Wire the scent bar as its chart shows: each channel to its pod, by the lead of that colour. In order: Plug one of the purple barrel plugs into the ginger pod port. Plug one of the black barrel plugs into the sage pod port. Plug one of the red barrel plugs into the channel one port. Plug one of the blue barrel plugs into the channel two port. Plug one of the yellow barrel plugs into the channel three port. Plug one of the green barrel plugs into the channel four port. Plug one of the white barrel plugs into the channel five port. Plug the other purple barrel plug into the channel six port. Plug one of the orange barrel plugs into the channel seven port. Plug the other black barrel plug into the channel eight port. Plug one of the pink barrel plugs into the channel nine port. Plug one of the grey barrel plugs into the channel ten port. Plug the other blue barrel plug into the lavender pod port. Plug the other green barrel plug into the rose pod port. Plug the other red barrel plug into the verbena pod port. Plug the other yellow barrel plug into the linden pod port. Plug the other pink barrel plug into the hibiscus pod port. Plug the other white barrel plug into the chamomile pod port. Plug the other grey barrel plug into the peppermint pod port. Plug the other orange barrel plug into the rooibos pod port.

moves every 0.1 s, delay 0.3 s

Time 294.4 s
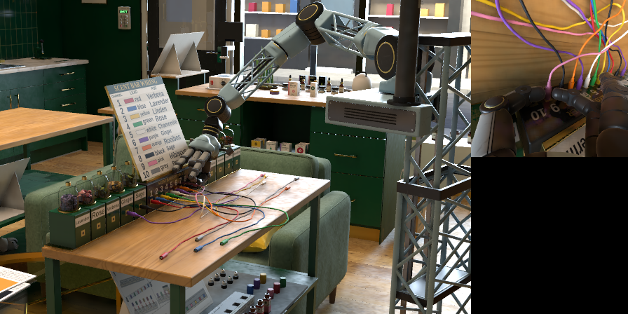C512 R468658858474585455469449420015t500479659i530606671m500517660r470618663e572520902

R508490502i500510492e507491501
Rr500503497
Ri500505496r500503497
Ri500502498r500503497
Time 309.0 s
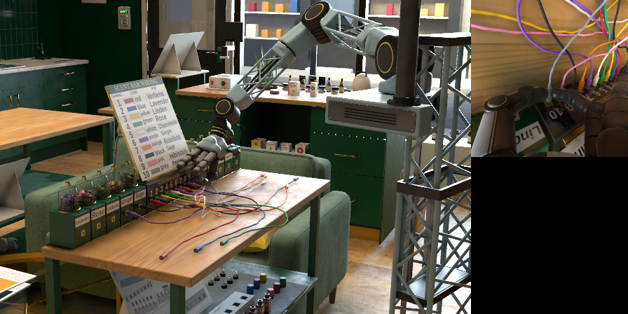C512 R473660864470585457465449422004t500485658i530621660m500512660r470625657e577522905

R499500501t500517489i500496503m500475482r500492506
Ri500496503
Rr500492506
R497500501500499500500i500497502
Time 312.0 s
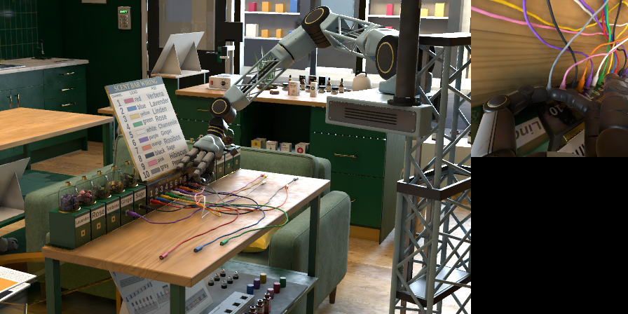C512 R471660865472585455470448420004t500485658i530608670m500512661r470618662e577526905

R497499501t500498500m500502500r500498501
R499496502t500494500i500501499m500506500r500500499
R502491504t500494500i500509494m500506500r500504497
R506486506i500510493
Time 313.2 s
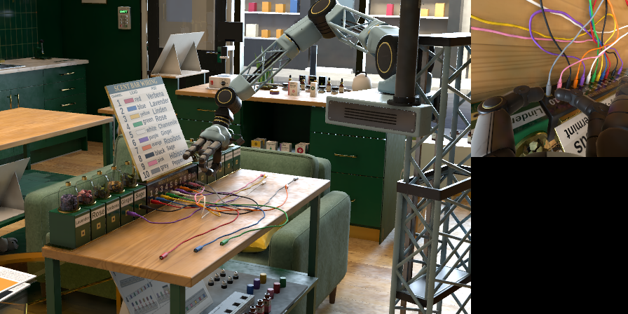C512 R477652868473586456468449420018t500478658i530624657m500519661r470625657e583517906

R503497495500499500500
R506493485501497500500
R509489472502494500500
R510488460504490500500
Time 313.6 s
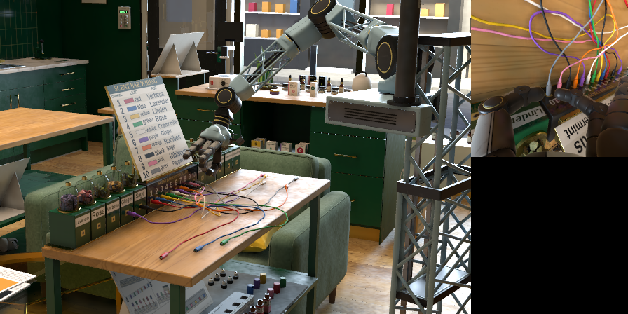C512 R477652867474585455468449420017t500479658i530624657m500519660r470625657e583517906

R508490451505487500500
R505492445505484500500e471478480
R503494441505482500500e466482477
R501496440506482500500e461482473
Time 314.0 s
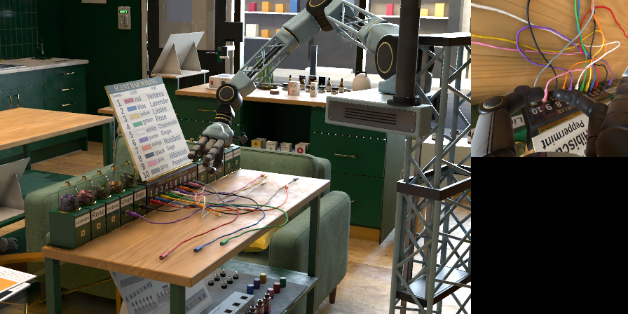C512 R481648855478587456477452416017t500479658i530624657m500519660r470625657e581510903

R500498440506482500500
R498499440506482501500
R498500440506482501500
R497498440506482502500
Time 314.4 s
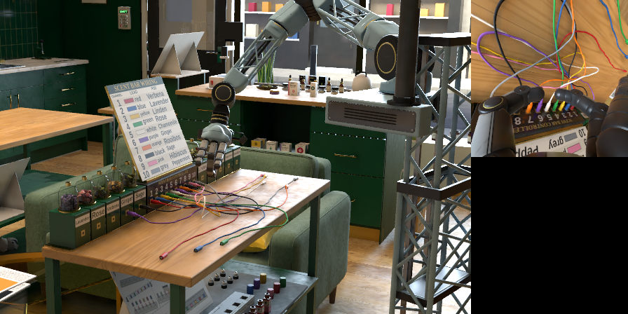C512 R482646829489591460501460409017t500479658i530624657m500519660r470625657e563500891

R498499439505483502500
R498499440505483503500
R499499440505482503500
R499499440505482503500
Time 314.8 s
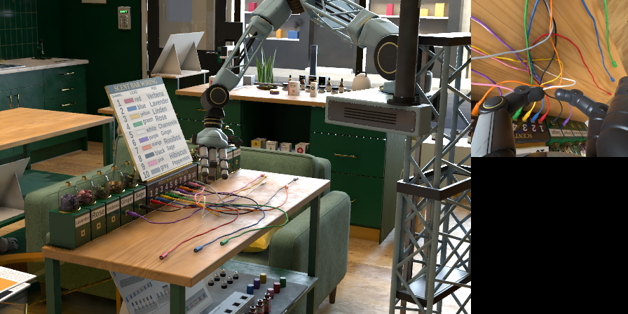C512 R481646805496594465525467409017t500479658i530624657m500519660r470625657e546494875

R498499440505482503500
R498499440504482504500
R498499439504482505500
R499500440504483505500
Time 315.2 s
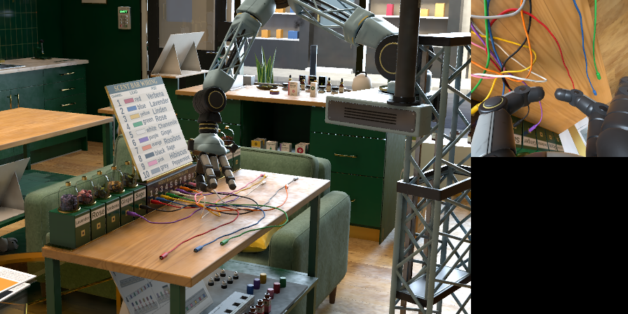C512 R481646784499595470545474415017t500479658i530624657m500519660r470625657e535491860

R499500440503483505500
R499501440503483505500
R499502441503483505500
R500505441503483505500
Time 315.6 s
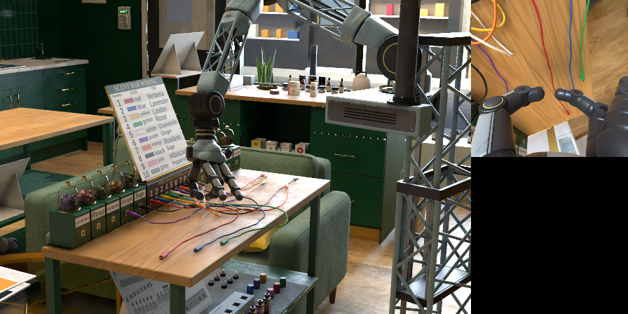C512 R481646760500597476566482427017t500479658i530624657m500519660r470625657e523488839

R500508445502485505500e485509455
R500510452501487505500e487512461
R500511463500491503500e490511467
R500511472500495502500e493509473
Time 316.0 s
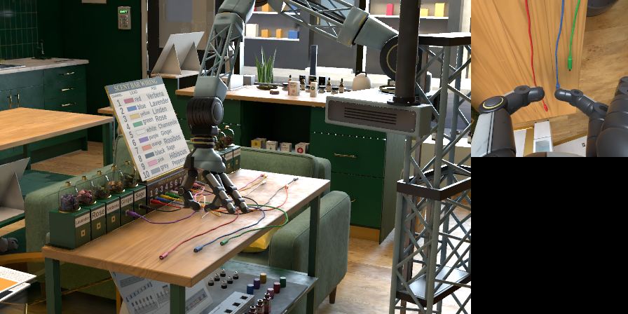C512 R480648734499598480584490447017t500479658i530624657m500519660r470625657e514490814

R501509483500498501500
R501505493
hold
hold
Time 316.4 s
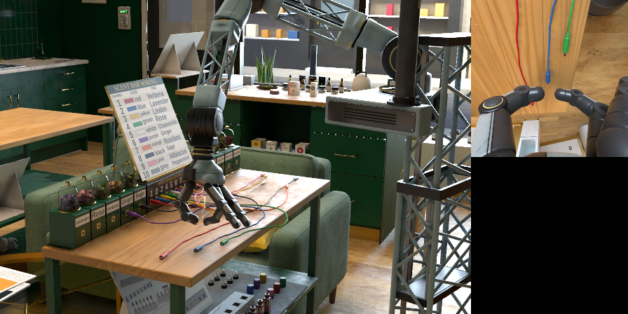C512 R480653721498598480589493455017t500479658i530624657m500519660r470625657e511495803

hold
R500513500t500502500m500499500
R500526500500499501500t500501499m500498499r500499501
R500535500500498501500t500506496i500497502m500490495r500496503
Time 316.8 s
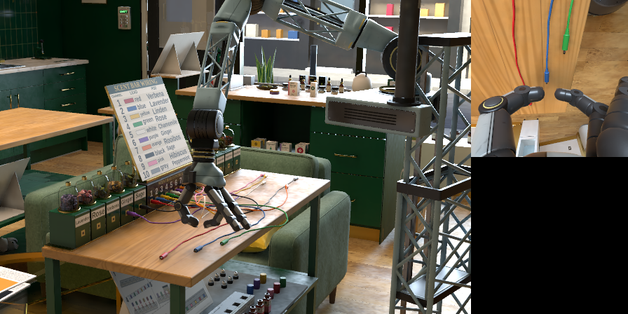C512 R480653721498598480589493455017t500479658i530624657m500519660r470625657e511495802

R499533500t500502500i500500499m500498501r500499500
R500528501t500504498i500499501m500495498r500498501
R500520501t500498502i500503498m500503503r500503498
R499510500t500499501
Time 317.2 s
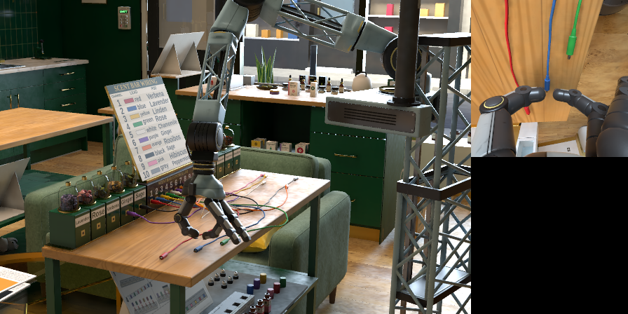C512 R480665721497598480590494456008t500483656i530622659m500513657r470622659e508503798

hold
Rm500502501
Rt500497503
Rm500502502
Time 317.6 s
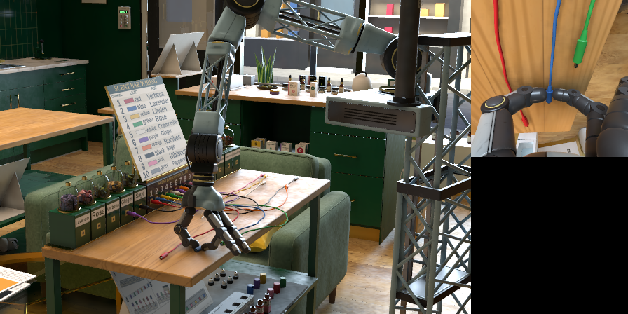C512 R480670721497598480590494456008t500484656i530625657m500515659r470625657e506506796

Rt500501501i500498502m500495498r500499501
R501503500i500497503m500496499r500498502
R501504500i500496503r500497502
Rm500497499r500497502
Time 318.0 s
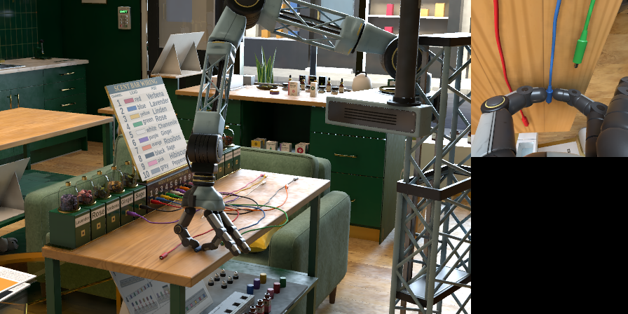C512 R480670721497598480590494456008t500484656i530625657m500515659r470624658e506506795

Ri500498502r500498501
Ri500497503r500497503
Ri500496503r500497503
Ri500499500
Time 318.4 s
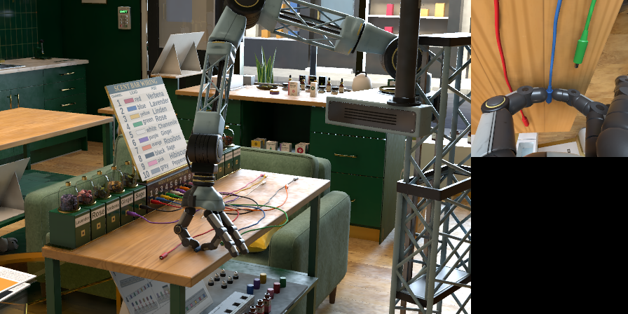C512 R480670721497598480590494456006t500484656i530620660m500514659r470620660e506506795

R501501500499500499500r500500499
R501497500i500499500r500501499
R501493500t500501501i500499501r500499500
R501489500t500502500m500497499
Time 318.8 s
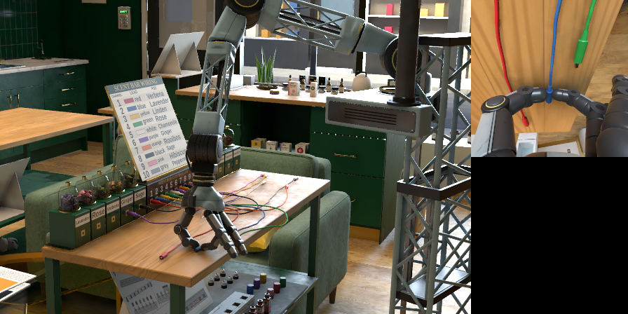C512 R480670721497598480590494456006t500484656i530617663m500514659r470618663e506506795

R501486501t500503499m500497499
R500483501
R500482500
R501483499m500496499
